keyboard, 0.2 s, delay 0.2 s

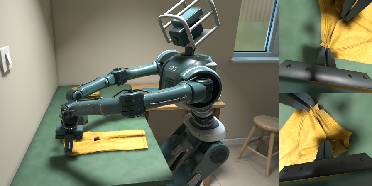R -292 592 1018, 5 99 -15, -97 8 23, 2. L -300 589 906, -13 98 12, 98 10 20, 5. Base. Camera 616, 1 33 95, 100 -3 0

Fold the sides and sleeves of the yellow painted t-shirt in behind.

R> z22 L> a1 s1 j1 z10
